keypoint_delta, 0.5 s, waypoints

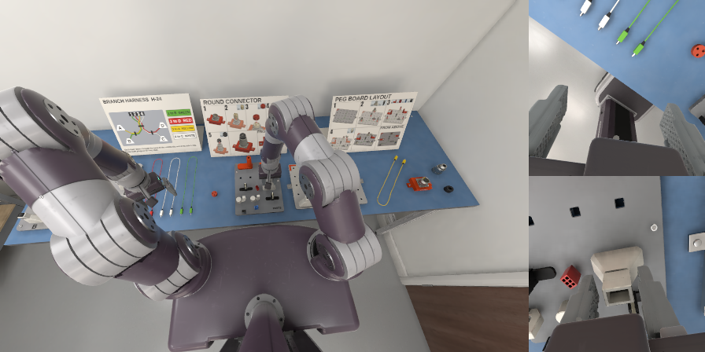R 24 803 418, 0 100 0, 100 0 9, 41. L -376 642 264, 0 100 0, 85 0 53, 94. Base. Camera 868, 0 87 49, 100 0 0

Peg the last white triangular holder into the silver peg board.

R500501500540501504460501497 L500500500 B500500500
